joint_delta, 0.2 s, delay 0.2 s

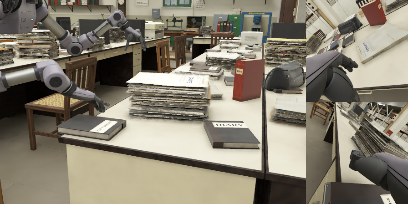R joints -26 22 130 39 -58 -23, 347 -245 41, 12 14 -98, 82 54 18, 2, tips 54 89 72, 26 106 124, 5 107 125, -16 106 121, -44 119 89. L joints 32 28 98 28 -92 4, 592 425 238, 0 0 -100, -100 0 0, 96, tips 15 12 123, 26 -105 124, 5 -106 125, -16 -106 122, -40 -102 103. Torso joints 438. Camera 468 -1444 431, 12 95 -28, 99 -12 2

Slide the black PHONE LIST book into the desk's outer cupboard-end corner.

R498567606473455612500t500500500i500500500m500500500r500500500l500499501
